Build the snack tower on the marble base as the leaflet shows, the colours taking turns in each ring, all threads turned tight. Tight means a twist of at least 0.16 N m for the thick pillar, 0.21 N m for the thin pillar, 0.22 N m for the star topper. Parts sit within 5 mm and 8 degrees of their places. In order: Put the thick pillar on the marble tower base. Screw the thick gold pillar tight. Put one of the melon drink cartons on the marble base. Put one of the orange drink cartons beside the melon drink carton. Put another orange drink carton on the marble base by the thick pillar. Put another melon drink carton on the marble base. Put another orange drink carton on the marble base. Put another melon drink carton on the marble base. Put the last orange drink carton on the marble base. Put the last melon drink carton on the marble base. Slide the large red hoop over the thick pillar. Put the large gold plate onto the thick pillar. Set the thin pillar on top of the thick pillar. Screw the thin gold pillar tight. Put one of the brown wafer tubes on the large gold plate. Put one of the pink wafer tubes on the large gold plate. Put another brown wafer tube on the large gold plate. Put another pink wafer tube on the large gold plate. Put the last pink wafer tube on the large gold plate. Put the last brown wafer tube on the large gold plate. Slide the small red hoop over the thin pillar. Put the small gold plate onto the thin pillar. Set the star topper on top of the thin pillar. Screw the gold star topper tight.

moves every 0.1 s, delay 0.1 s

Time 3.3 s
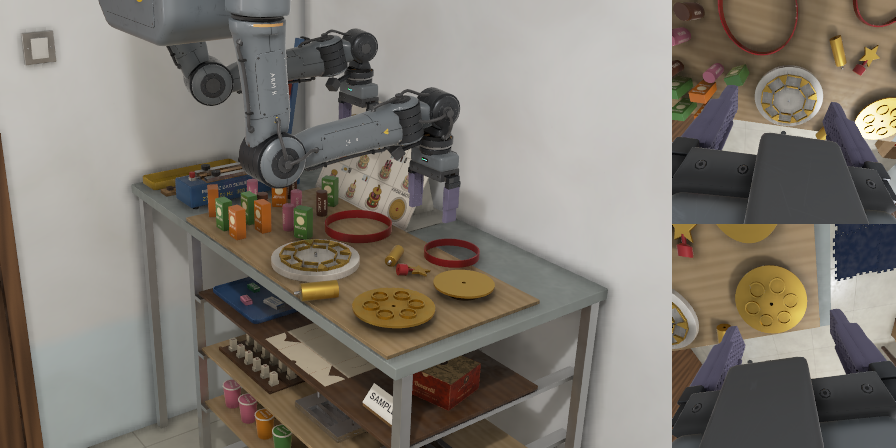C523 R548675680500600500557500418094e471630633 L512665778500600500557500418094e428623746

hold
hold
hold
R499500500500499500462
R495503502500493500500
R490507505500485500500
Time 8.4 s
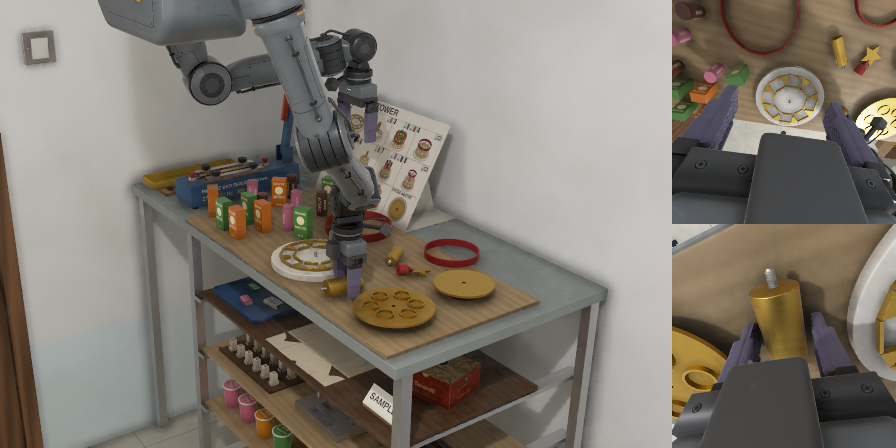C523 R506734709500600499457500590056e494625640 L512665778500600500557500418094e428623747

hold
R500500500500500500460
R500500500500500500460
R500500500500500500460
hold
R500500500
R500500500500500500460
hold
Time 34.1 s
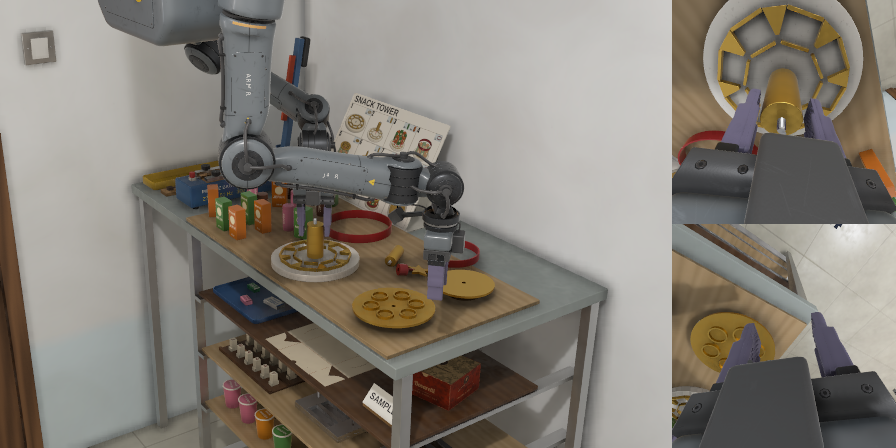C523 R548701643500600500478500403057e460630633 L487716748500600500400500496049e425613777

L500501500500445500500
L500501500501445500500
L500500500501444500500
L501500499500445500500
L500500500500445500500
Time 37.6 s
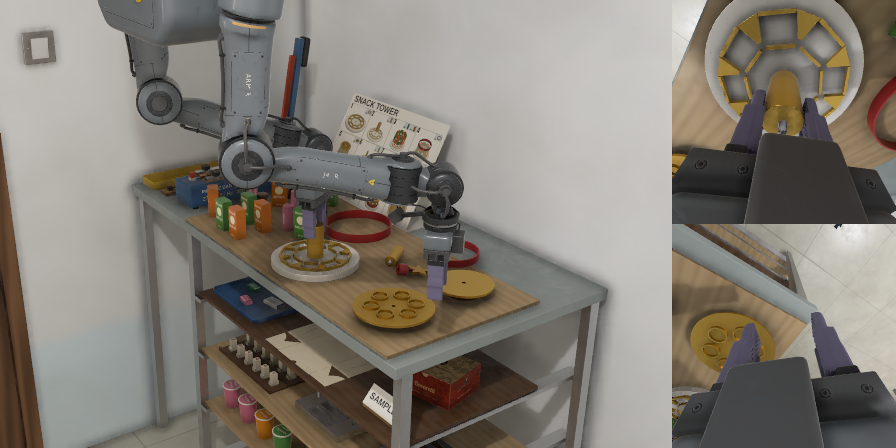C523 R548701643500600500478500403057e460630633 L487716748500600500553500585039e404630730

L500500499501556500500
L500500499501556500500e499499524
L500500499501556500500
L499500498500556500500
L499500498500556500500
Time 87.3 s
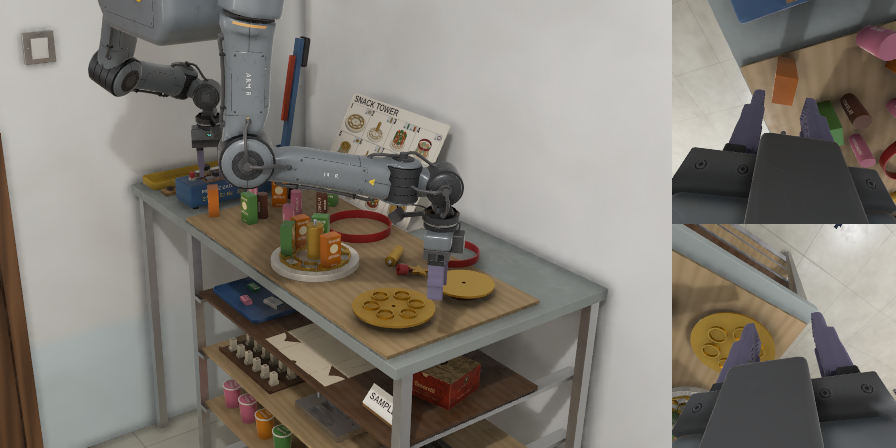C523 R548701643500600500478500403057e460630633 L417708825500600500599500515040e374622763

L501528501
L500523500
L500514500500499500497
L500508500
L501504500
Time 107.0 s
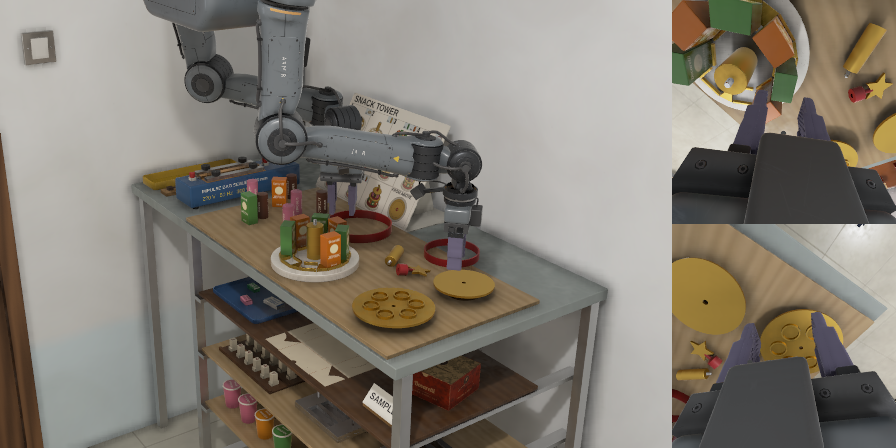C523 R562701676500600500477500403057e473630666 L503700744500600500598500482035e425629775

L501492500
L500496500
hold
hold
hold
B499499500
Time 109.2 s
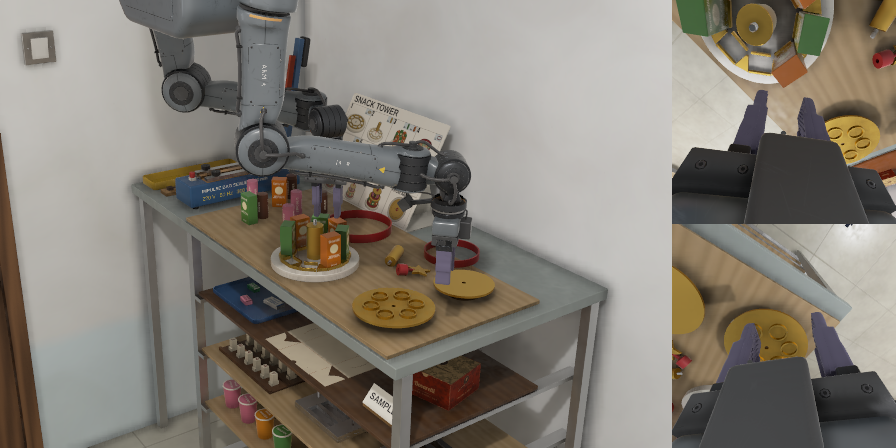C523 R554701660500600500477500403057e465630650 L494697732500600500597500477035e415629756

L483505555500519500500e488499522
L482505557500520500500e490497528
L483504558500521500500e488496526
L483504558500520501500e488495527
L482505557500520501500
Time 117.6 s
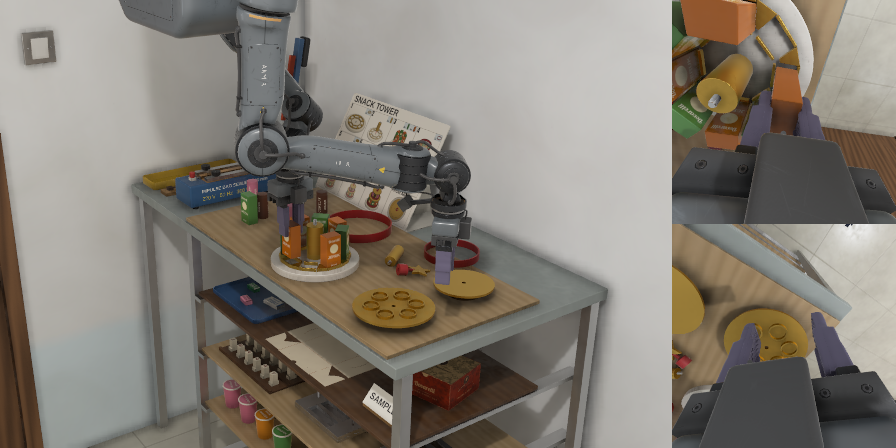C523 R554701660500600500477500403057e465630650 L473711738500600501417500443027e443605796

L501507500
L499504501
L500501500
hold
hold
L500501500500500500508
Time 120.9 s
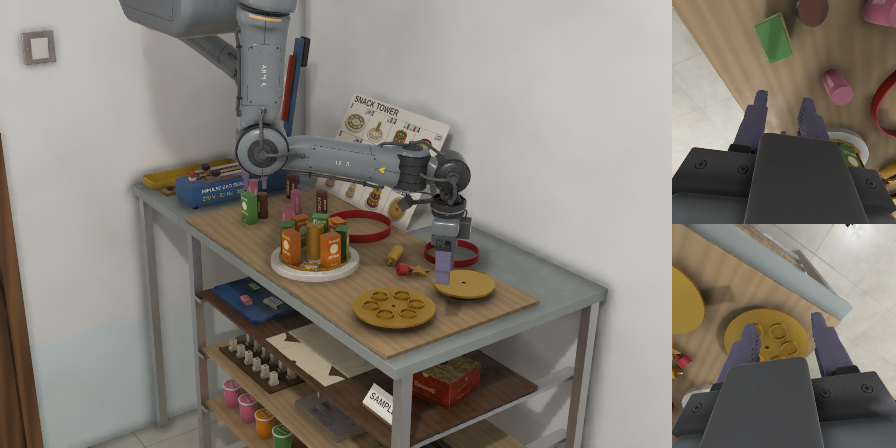C523 R554701660500600500477500403057e465630650 L448705800500600500600500510035e386596818

L492501517501479500500e475525467
L493500519500478500500e480526464
L493500519501479500500e486524464
L495500515501484500500e492517472
L497500510500490500500e497511483
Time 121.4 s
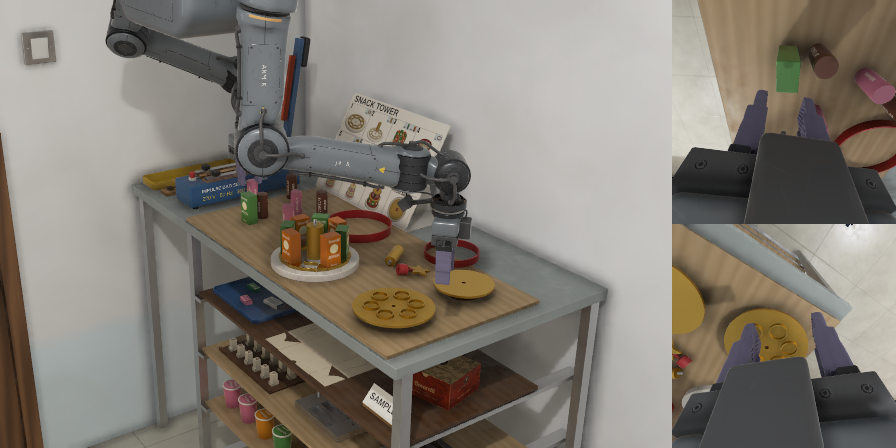C523 R554701660500600500477500403057e465630650 L443706809500600500588500548035e374609799

L499500506501494500500e499506491
L499500503501497500500e499502496
hold
hold
hold
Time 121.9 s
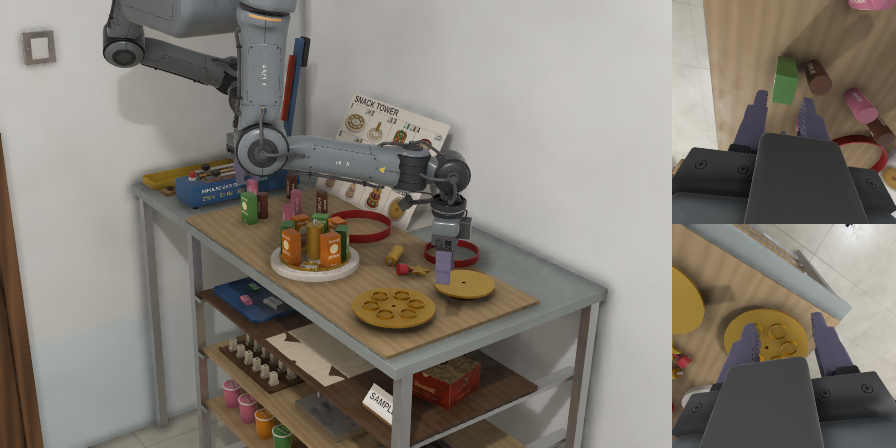C523 R554701660500600500477500403057e465630650 L442706812500600500582500558035e373612794

L501509499500501500500e502505493
L501518499e504510486
L501526498500501499500e505513482
L500528500e507513481
L500523500e507510486
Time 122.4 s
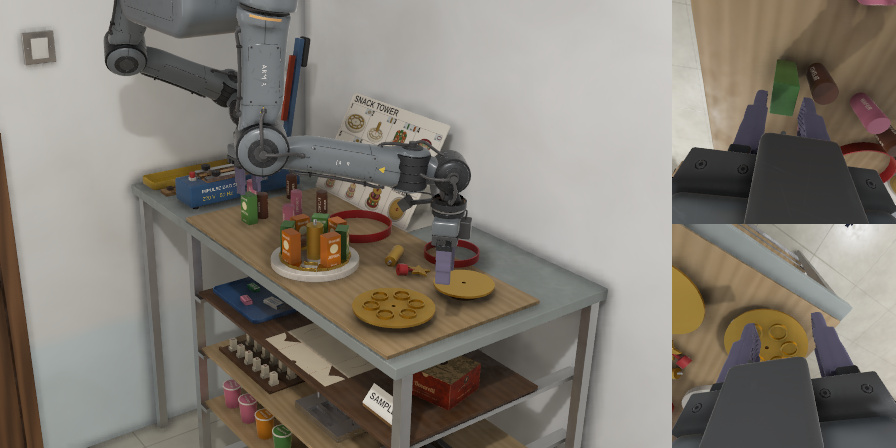C523 R554701660500600500477500403057e465630650 L442715812500600500583500556035e374616789

L500515501500500500497e505506492
L500508501
L500503500
hold
L500501500
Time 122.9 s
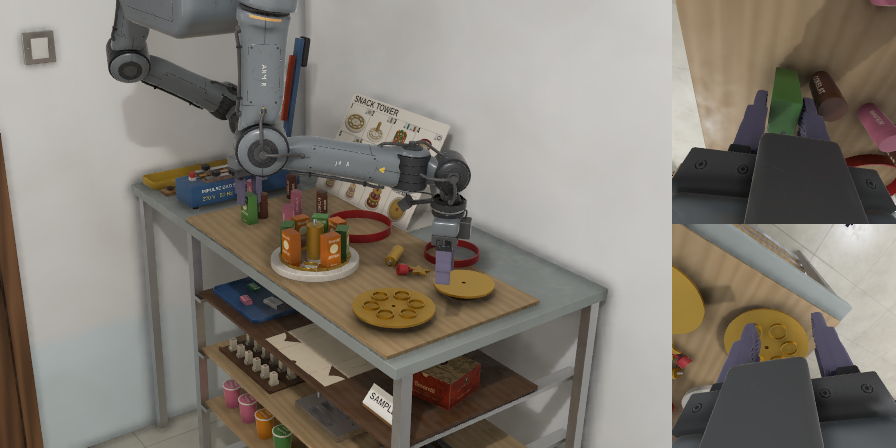C523 R554701660500600500477500403057e465630650 L442721812500600500583500556032e377619785

L500501500500500500497
hold
L500500499500500500497
hold
L500500500
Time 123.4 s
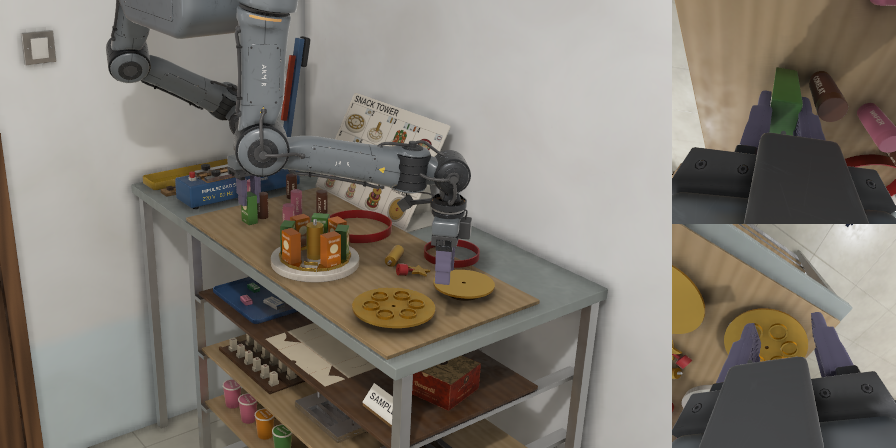C523 R554701660500600500477500403057e465630650 L442721812500600500583500556027e377619785

L500500500500500500497
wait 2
L500490500
L501479498500502500500e494501492
L505466492500508500500e494502489
L510458481500515500500e497500496
L516460470500525500500e502500503
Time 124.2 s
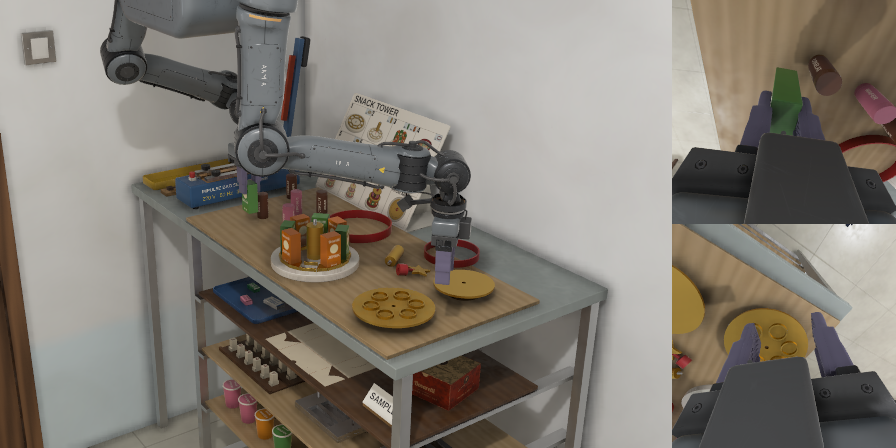C523 R554701660500600500477500403057e465630650 L444710809501600500587500549027e375619782

L521469459500535500500
L526478450500541501500
L528483448500543501500
L526486452500540500500e528500516
L523489457499536500500e531489537
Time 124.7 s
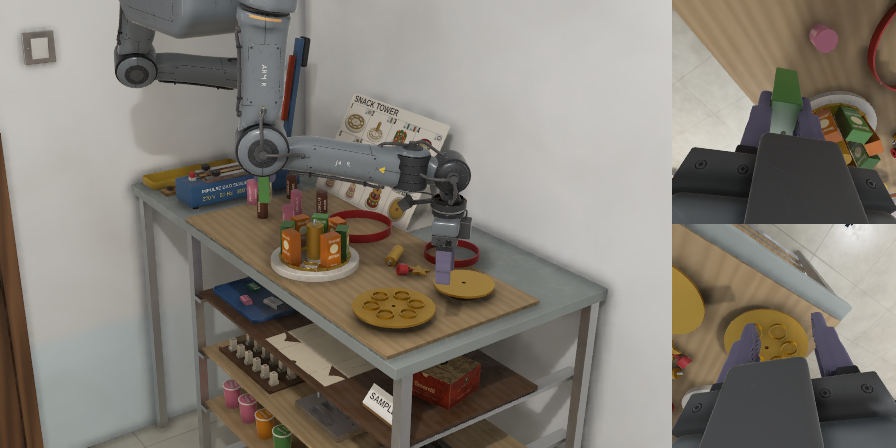C523 R554701660500600500477500403057e465630650 L457695784500600500598500481027e381621782

L521489460499534500500e540483545
L521489459499534500500e551481541
L520489457500536501500e560480532
L522488454500539501500e569479521
L525486449499542501500e577478509
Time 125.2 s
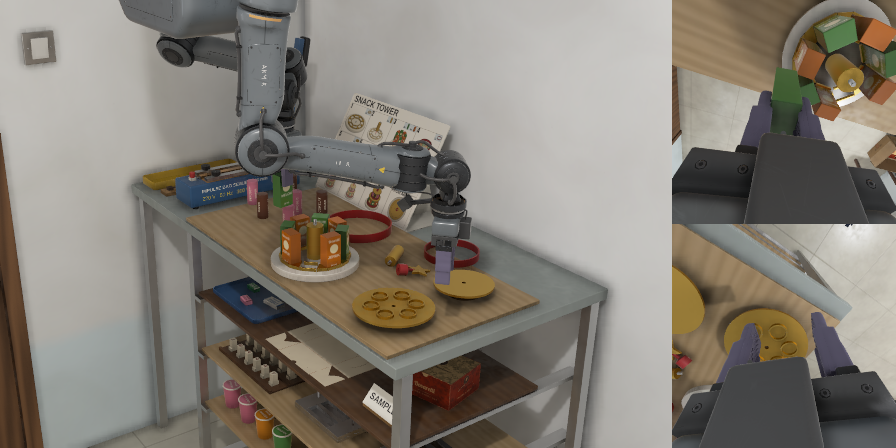C523 R554701660500600500477500403057e465630650 L469689761501600500564500423027e406613802

L526487449500543501500e577479496
L525488450500542500500e574476486
L522494457500536500500e563476483
L518503467500529501500e548480481
L510513479500518501500e530487485
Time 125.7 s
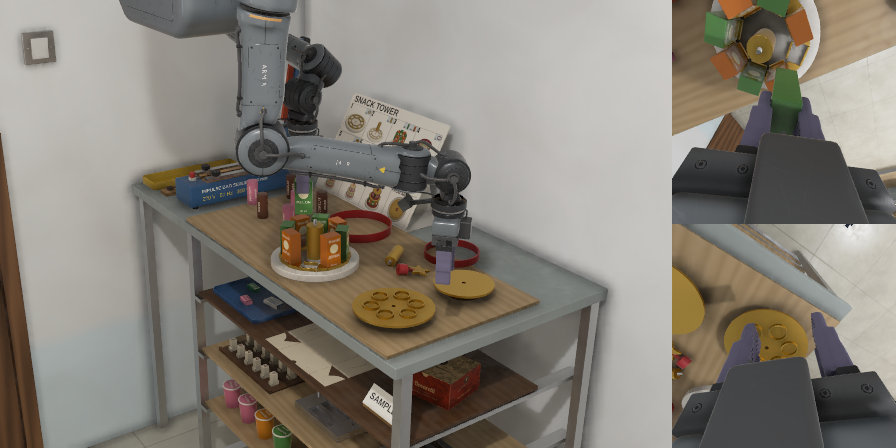C523 R554701660500600500477500403057e465630649 L482684735500600500494500400027e445601799

L505520490500508500500e516492492
L502520498e506498496
L501515500e499502498
L500510499499500500500e497503499
L500505499
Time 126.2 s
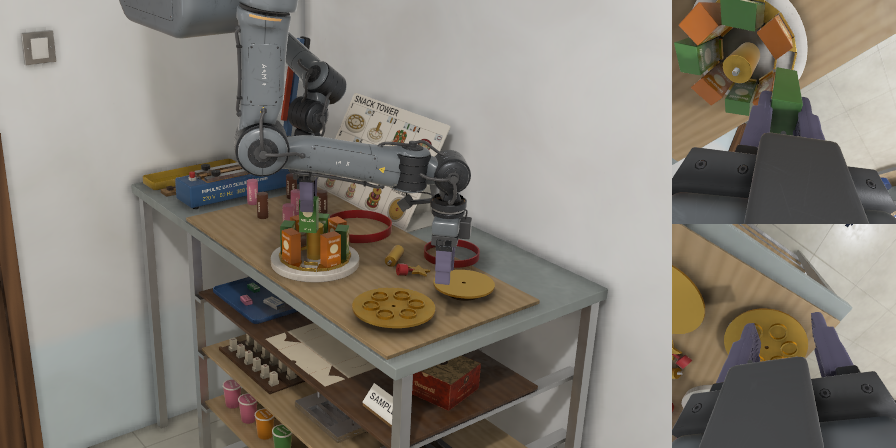C523 R554701660500600500477500403057e465630650 L484693731500600500482500402027e454598793

hold
L500500500
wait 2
L500510501
L501520501
L500529501
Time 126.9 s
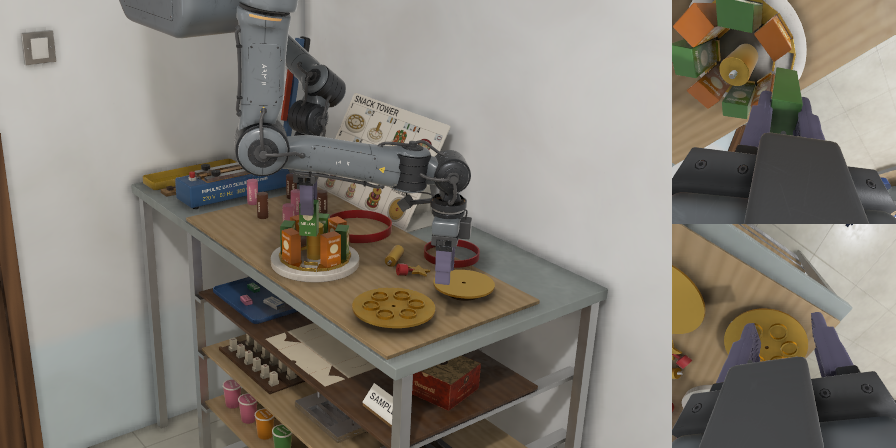C523 R554701660500600500477500403057e465630650 L484696731500600500482500402027e453599793

L500534500
L500532500
L500525500e500507490
L500518501e501504493
L500513500
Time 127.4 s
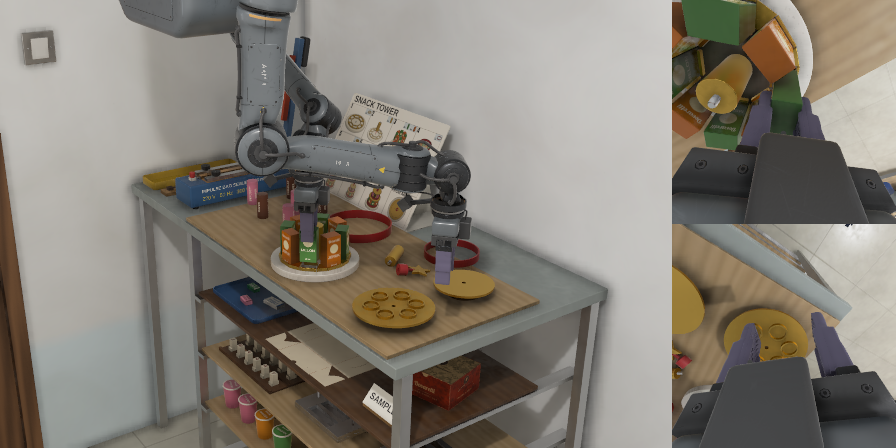C523 R554701660500600500477500403057e465630650 L484713731500600500482500402027e451604787

L500507500
L500503500
L500501500
hold
hold
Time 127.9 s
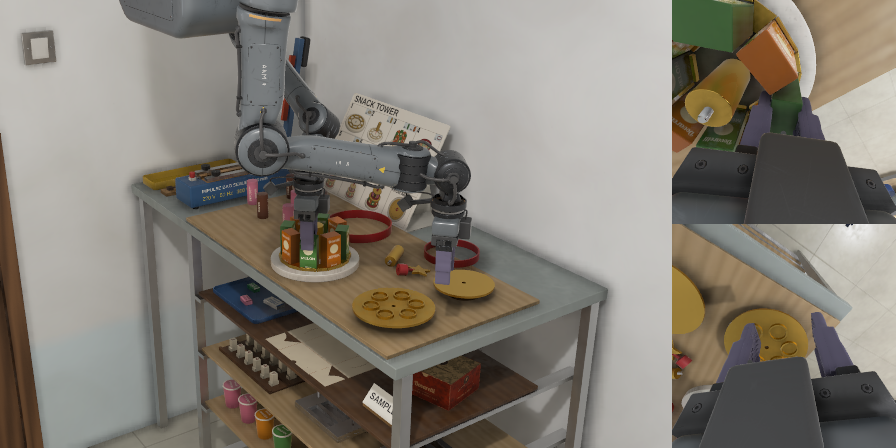C523 R554701660500600500477500403057e465630650 L484717731500600500482500402027e451606785

L500501500500500500508
hold
hold
hold
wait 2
L500495500
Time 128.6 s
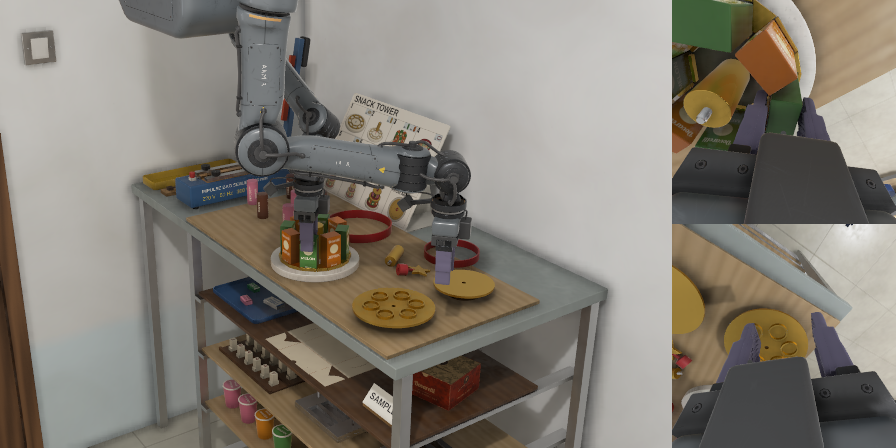C523 R554701660500600500477500403057e465630650 L484717731500600500482500402035e451606785

L500488500
L500477500
L500465500
L500462500e505487514
L501468501e506487510
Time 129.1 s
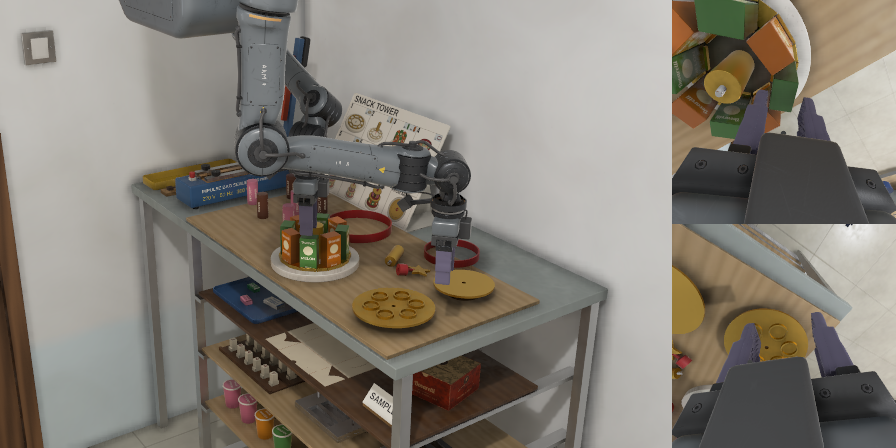C523 R554701660500600500477500403057e465630650 L484704731500600500482500402035e451603790

L500477500e504491506
L500485500
L500491500
L500495500
L500498499
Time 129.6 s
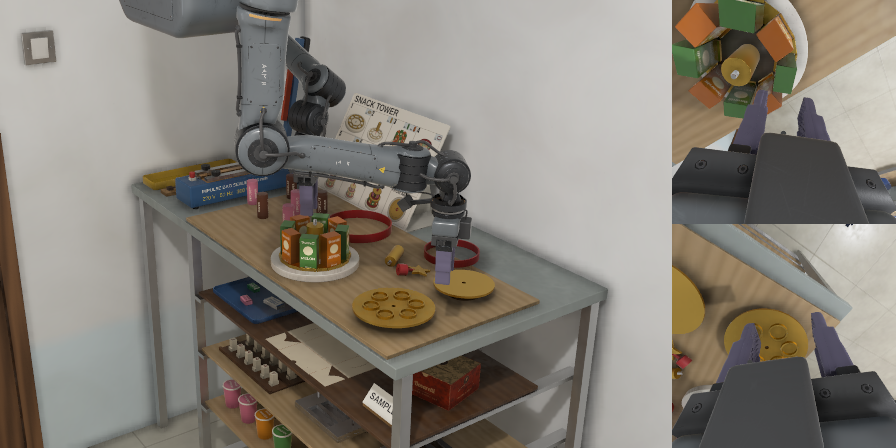C523 R554701660500600500477500403057e465630650 L484695731500600500482500402035e453599793

L500499499
hold
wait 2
B503503500
B512510500
B523519501
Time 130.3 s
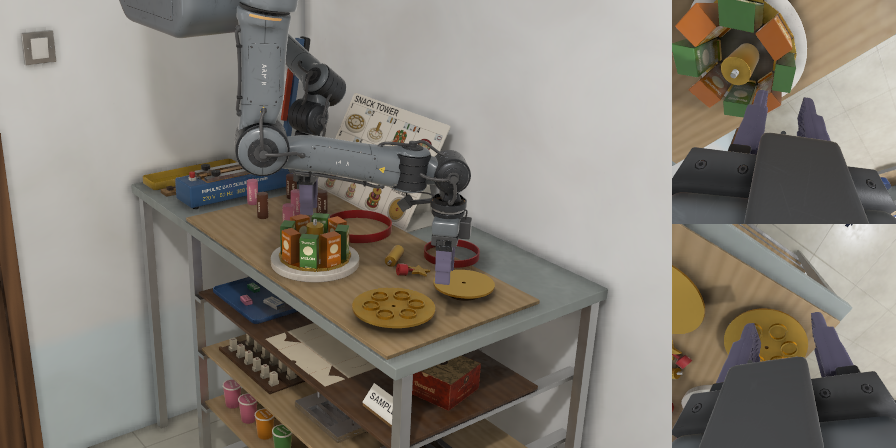C523 R554701660500600500477500403057e465630650 L484694731500600500482500402035e454598794

B533528501
B540534501
B542536501
B540534501
B534529501
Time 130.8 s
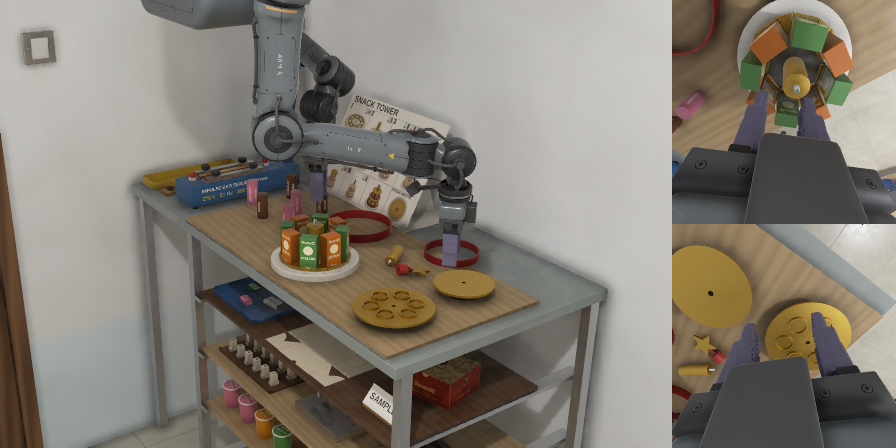C523 R560701684500600500478500403057e472630673 L490694755500600500482500402035e459598817

B525521500
B513511500
hold
hold
hold
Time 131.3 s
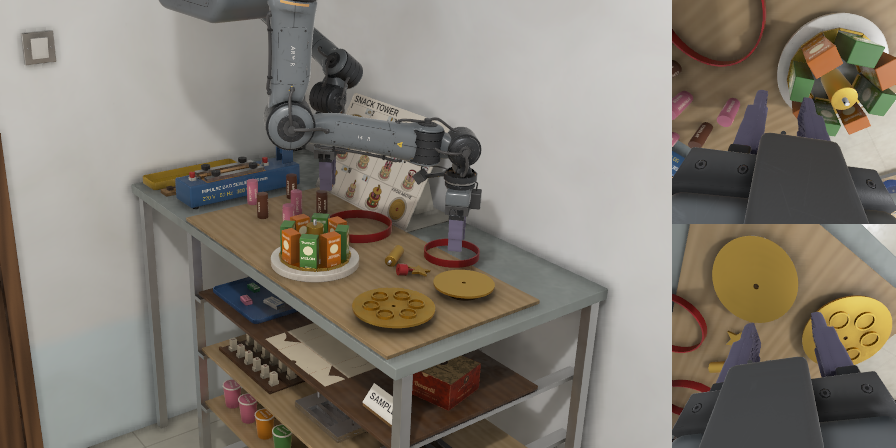C523 R564701699500600500478500402057e476630688 L494694770500600500483500402035e463598832

hold
hold
hold
R497501507500494500503 L501503507500503500525
R493503516500487500500 L502507516500507500500
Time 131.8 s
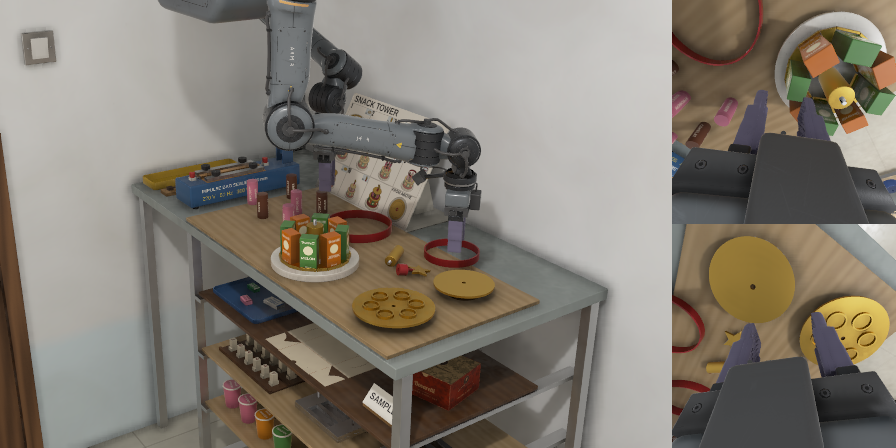C523 R564701699500600500479500402057e476630688 L494694769500600500482500402035e463598831

R486508529500477500500 L504514529500513500500
R481511540500466500500 L505520539500519500500
R477513549500459500500 L506524547500522500500
R475513553500456500500 L507525550500524500500
R475513554501455500500 L507525551500524500500e498488513
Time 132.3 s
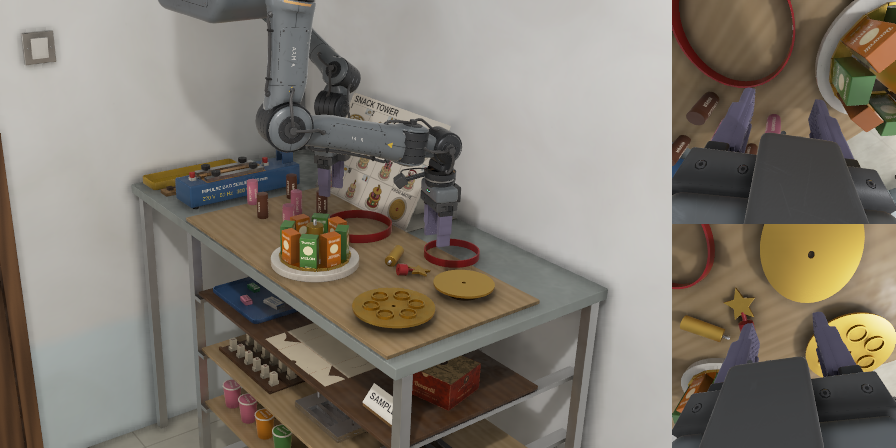C523 R554706719500600499537499407060e474629684 L497705789499600500452500412060e460595839

R475513554501455501500 L507525550500524499500e500490509
R476513554500455500500 L507523547500522499500e500494505
R476513554500455500500 L506521543500520500500
R475514554501455501500 L505517534500517500500
R476513554501456501500 L504512525500513500500
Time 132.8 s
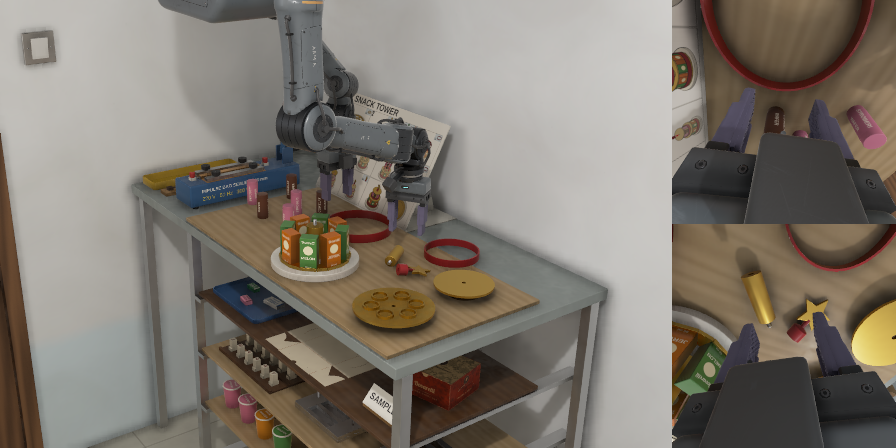C523 R540714749500600499595500469060e485630682 L500717815500600500420500440060e460591842

R477512551501459500500 L502508517500508500500
R480511546501462500500 L502505511500505499500
R484509537500469500500 L500503505e496504501
R488506528500477500500 L500502503501501500500e495505500
R492504518501485501500 Le497503500
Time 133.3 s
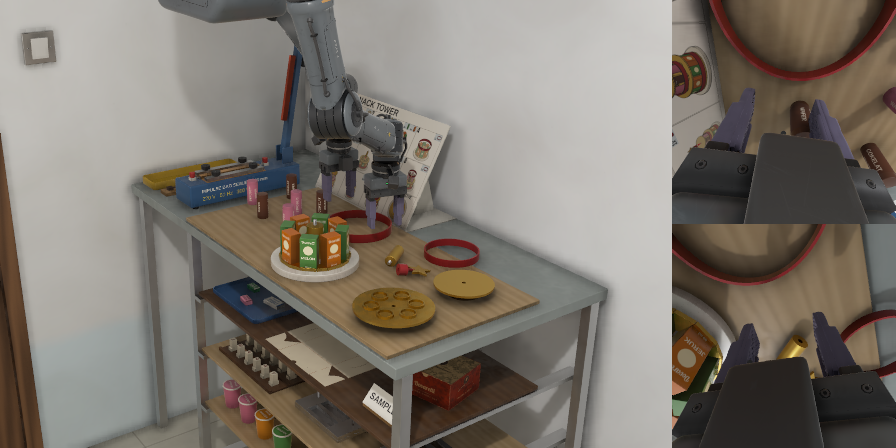C523 R529720773501600499593500538060e499628696 L502721822500600500414500450060e460592842

R495502511501491501500
R497501507500495500500
R498501504500498500500
hold
hold
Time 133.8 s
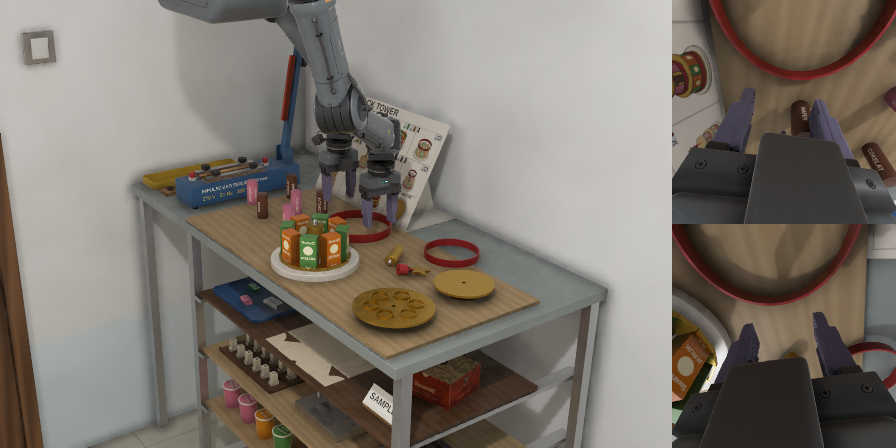C523 R527721778500600500587500550060e502627702 L501721822500600500413500450060e459593842

hold
R501507499 L500508500499500500500
R501516499500499500500 L500516499
R501522500 L499521499
R500523500 L500523499
R500518500 L500519500
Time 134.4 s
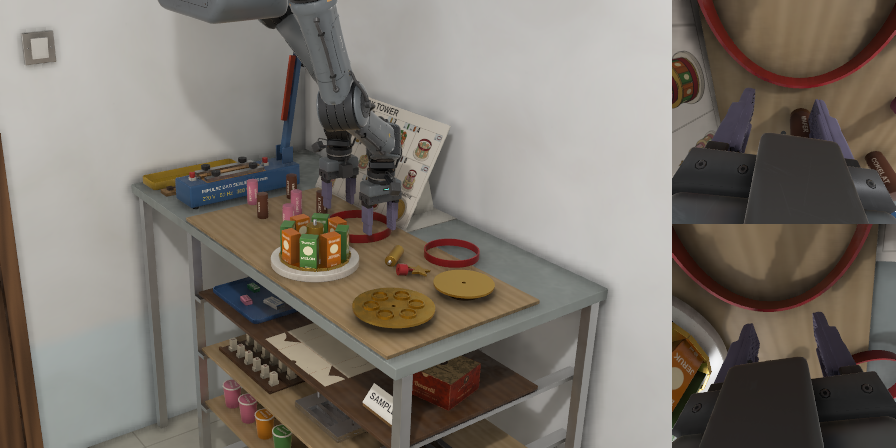C523 R527727778500600500586500550060e503626705 L501727822500600499414500450060e459597837

R500512499 L500512500
R500506501 L501507500
R499503501
R499501502 L500501498
R498500503 L502501497
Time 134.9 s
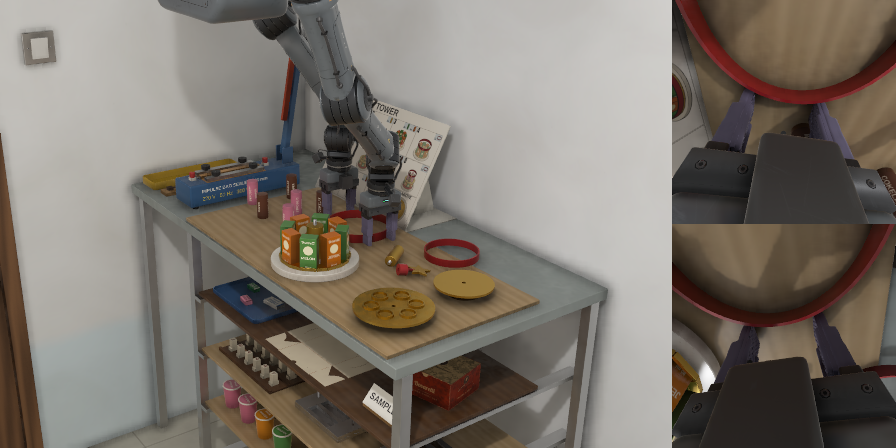C523 R527733778500600500586500551060e504624710 L502733822500600499413500450060e460602831

R498500505 L503500496
R498500504 L502500495
R499500504 L502500497
R498500503500500500500
hold
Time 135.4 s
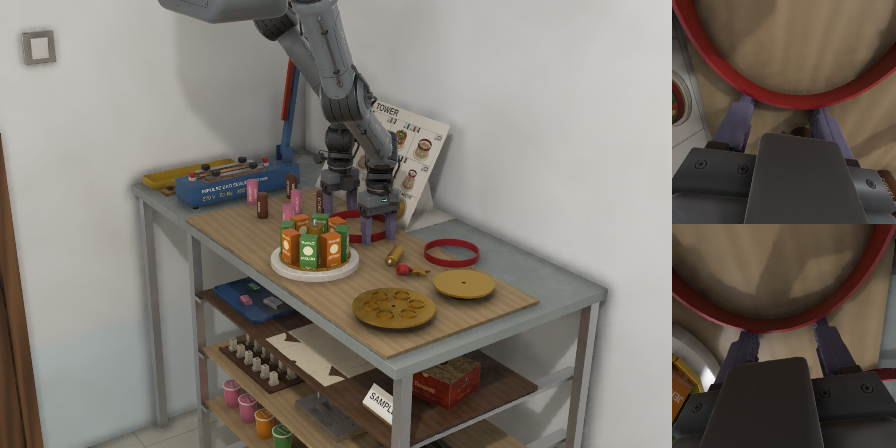C523 R527734779500600500587500550060e504624712 L502734821500600500414500450060e461602829

hold
R497494503 L502494497
R497486503 L502486497
R497474503 L503474497
R498463502 L503463496e498474530
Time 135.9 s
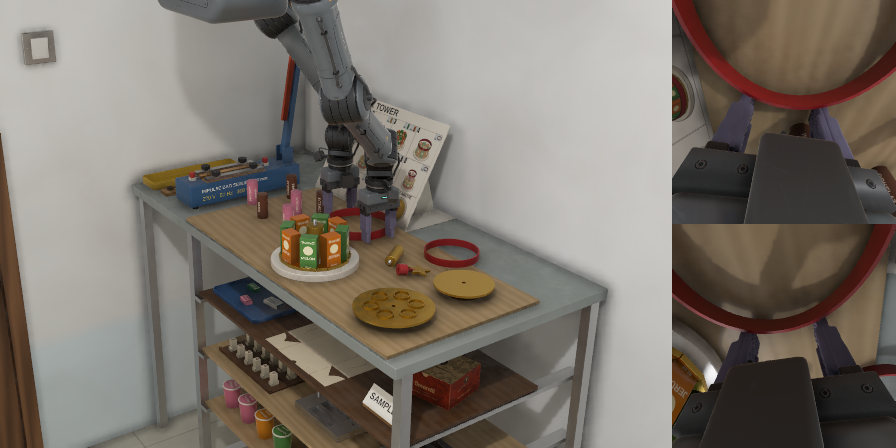C523 R526731779500600499587500550060e504624710 L502731821500600500414500450060e460600832

R496457500 L501456493e497470531
R494455496501498500500 L498454489e495472529
R491459488501497500500 L493459480498498500500e494478522
R488466480501496501500 L488466471498496500500
R484477471501494501500 L482476461499495499500
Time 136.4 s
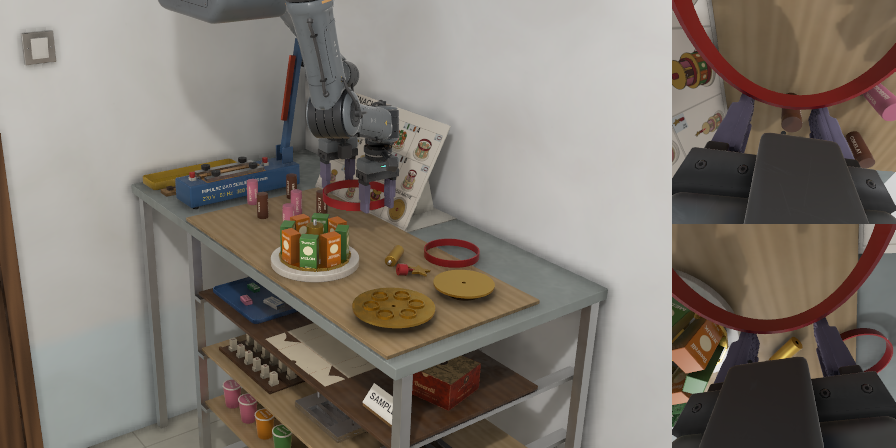C523 R525709776501600499586500551060e497628696 L500709817500600501414500448060e458587848

R482485466500493500500 L478484455499495499500
R480490462500493500500 L477490451498495500500
R480493462501493501500 L477492451499494500500e502511491
R479495461501493501500 L476494450499494499500e504513487
R479496461500493500500 L476494450499494499500e504516485
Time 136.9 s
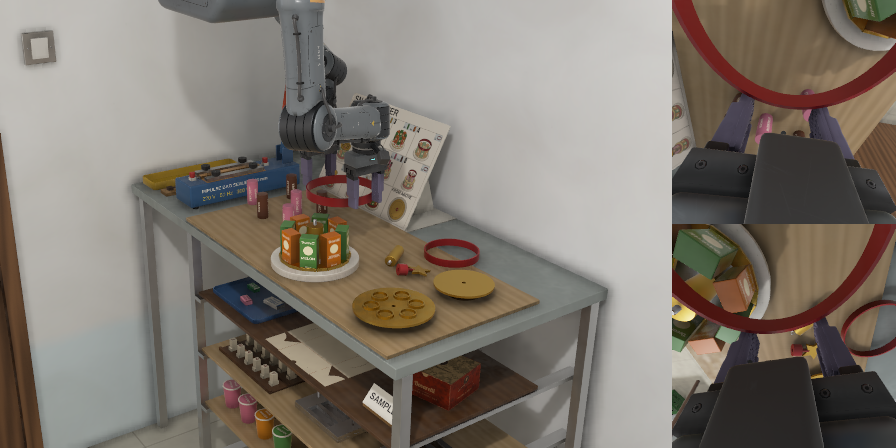C523 R516701757500600500580500560060e484629678 L487701795500600501420500440060e455589848

R479496462500493500500 L476495452499495500500e504518481
R480497464501493501500 L477496453499495500500e504519479
R482500468501494501500 L480499458499495500500e503518479
R484504474500495501500 L484503465499496499500e502516480
R489509483 L491508476499497499500
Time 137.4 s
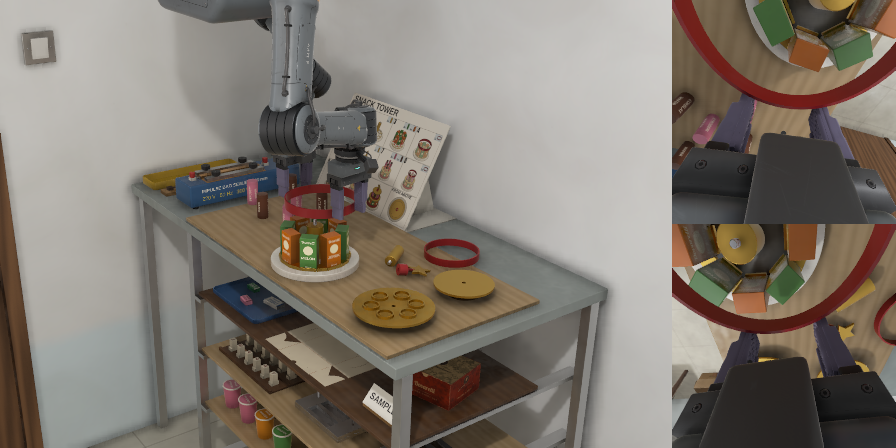C523 R507699736501600500573500568060e478624657 L473699771499600501427500431060e457599837

R493514492501498500500 L496513486
R496515498 L500514493
R497512500 L502512496
R497508502 L502507498
R498504502 L502503498
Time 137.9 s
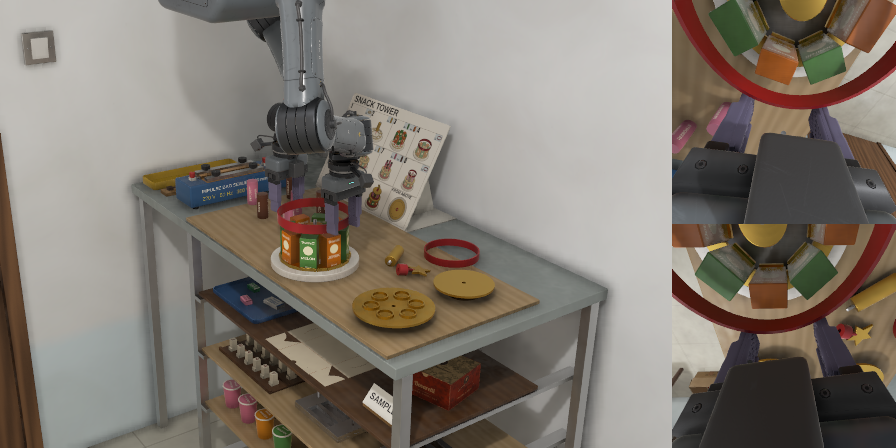C523 R504706731501600499571500570060e486621650 L470706764500600500429500429060e456604832

R498502502 L503501498
hold
hold
hold
R498503501 L503502498
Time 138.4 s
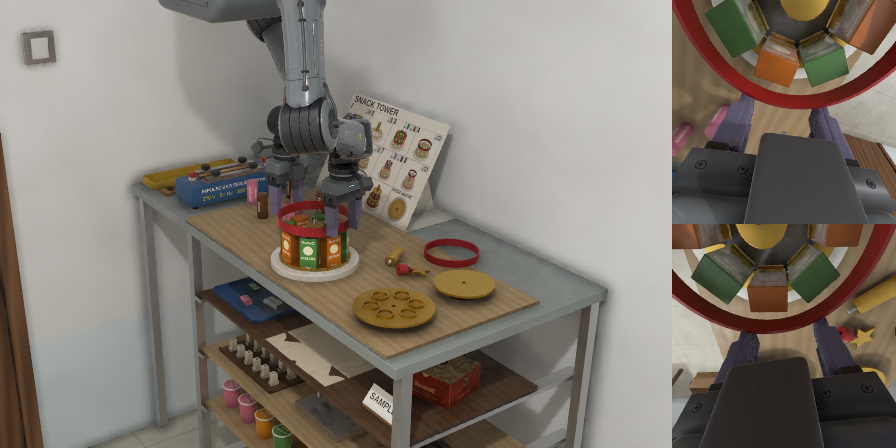C523 R504707731501600500571500570060e487621651 L470707764500600500429500429060e456604831

R498506501 L503506497
R498508501 L503508497
R498508501 L503507498
R498506502 L502505498
R497503502 L502503498
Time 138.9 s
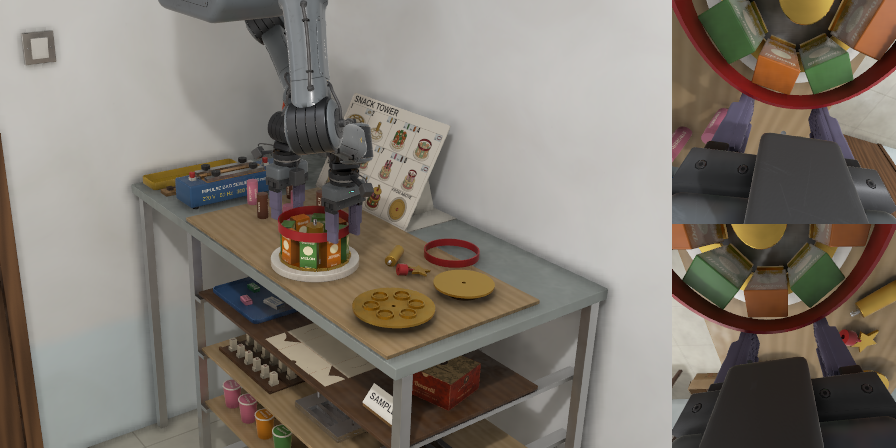C523 R504711731501600500571500570060e489621651 L470711764500600500429500429060e456605830

hold
hold
hold
R498507502 L502507498
R498516502 L503515498
R497521502 L503520498
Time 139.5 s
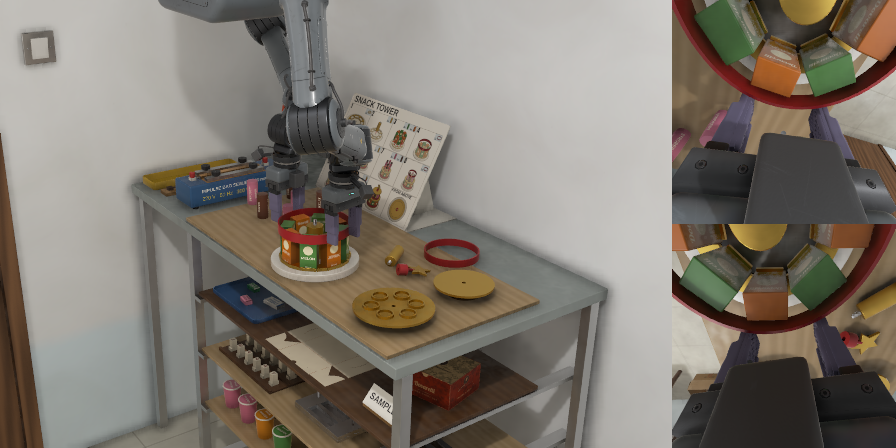C523 R504713731501600500571500570060e490621651 L470713764500600500429500429060e455606829

R497523501 L502523497e501506490
R497521501 L502521497e502505489
R498517501 L503516497
R498513503 L503512498
R497509502 L502509498
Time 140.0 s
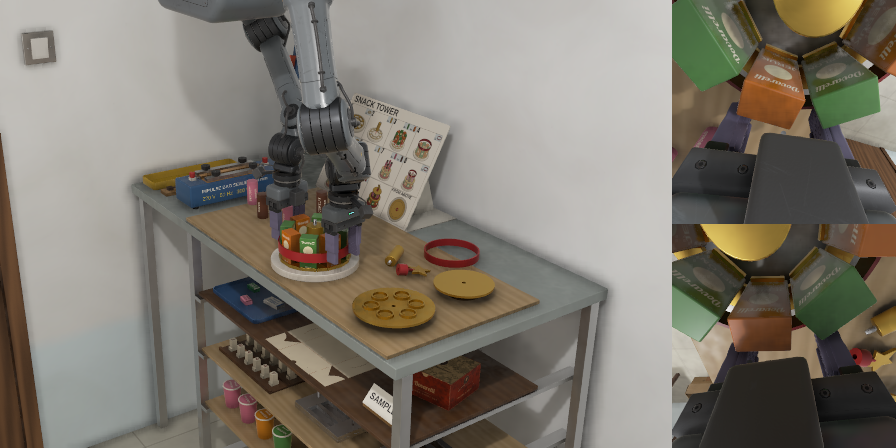C523 R504724730501600500571500570060e495622655 L470724764500600500429500430060e455609824

R497505502 L502505498
R498503502 L502502498
L503501498
hold
hold
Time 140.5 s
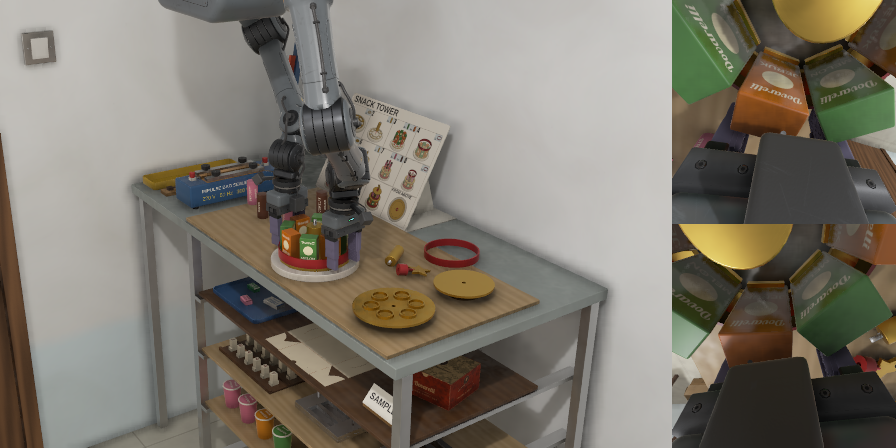C523 R504727730501600500571500570060e495623656 L470727764500600500429500429060e455610823

hold
R500500500 L500499501
R502500497 L497499503
R504500495 L495500505
R504499495 L496500505
R503499497 L497500504
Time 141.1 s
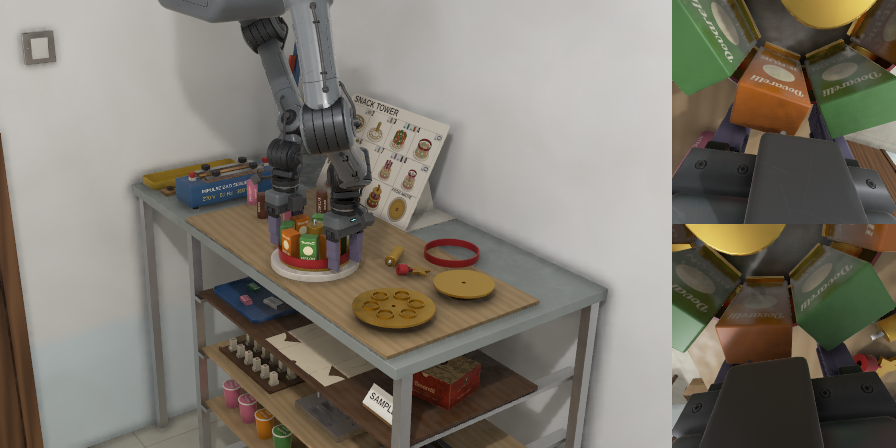C523 R505727729500600500571500571060e496622656 L469727765500600500429500429060e454610824

R502499499 L499499502
R501491499e495500496 L499493500
R501480499 L500484500
R499466500 L500469500e504489514
R500454501 L500458501e505485517
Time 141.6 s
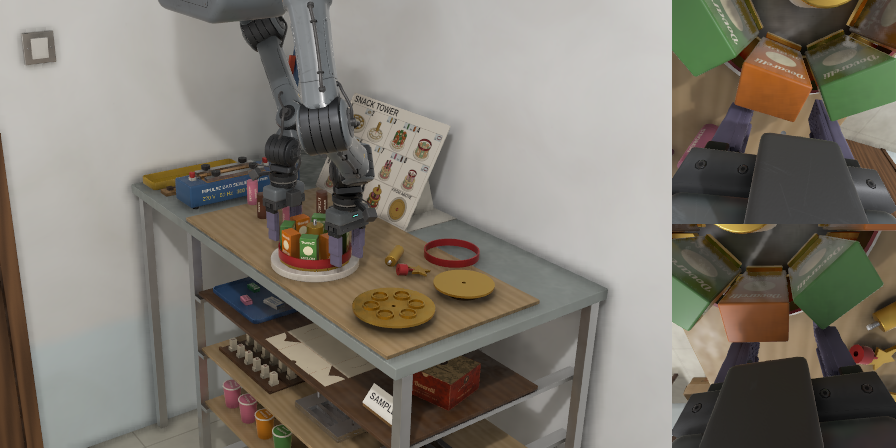C523 R506723728500600500571500571060e494622653 L468723766500600500429500429060e453609828

R500456500 L501454501e504485516
R500465500 L499456500e504487513
R500476500 L500464500
R500485500 L500474501
R500492500 L500483500
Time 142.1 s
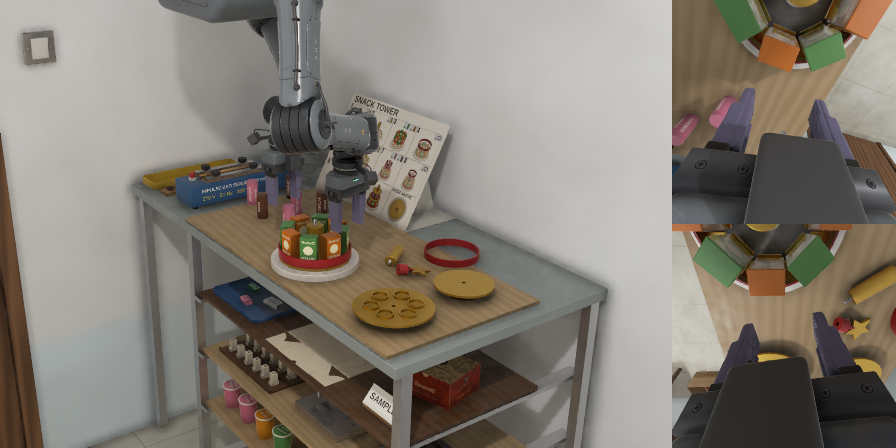C523 R506702729501600500571499571060e482621650 L468700766501600499429500430060e455601836

R500496500 L500489500
R500498500 L500494499
L500497500
hold
hold
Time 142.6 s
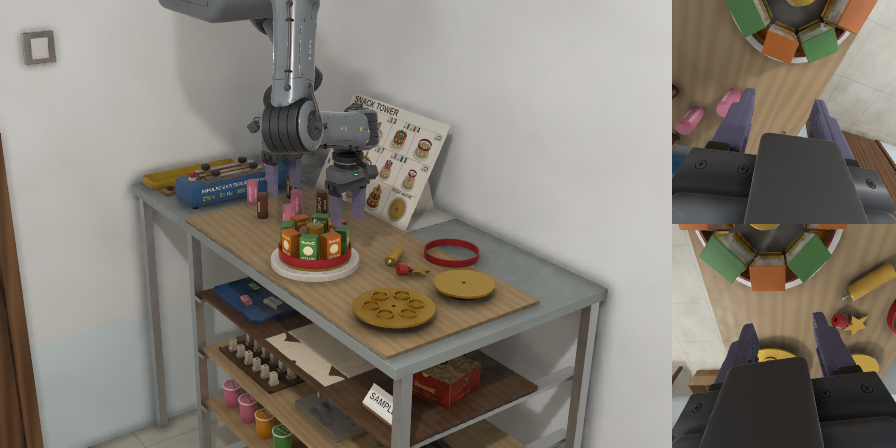C523 R506699728500600500571500571060e479621650 L468694766500600500429500430060e456600837

hold
hold
hold
L500500499
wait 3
B499497500
B496488500
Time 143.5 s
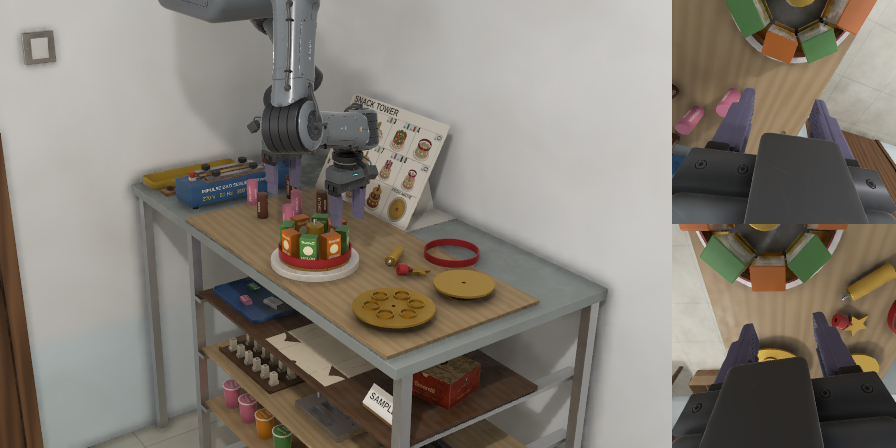C523 R506700729500600500571500571060e479621650 L468694766500600500429500429060e456600836

L500501499 B493475500
B490462499
B488453499
B486446499
B485442499
